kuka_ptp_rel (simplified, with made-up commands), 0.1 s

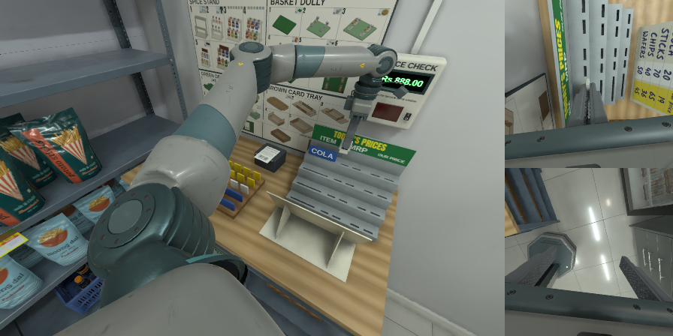R joints -14 130 20 119 -55 74 -144, 457 -392 351, 0 0 -100, 0 -100 0, 128. L joints 107 45 -106 77 -77 90 -28, 693 381 253, 0 0 -100, -85 -53 0, 5. Torso joints 765. Base. Head 57 41. Camera 101 71 639, 41 64 -65, 84 -54 0

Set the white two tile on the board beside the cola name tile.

L: PTP_REL {A1 -1.11, A2 -0.34, A3 -0.01, A4 -0.21, A5 -0.43, A6 -1.01, A7 -0.62}
L: GRIP(0.0)
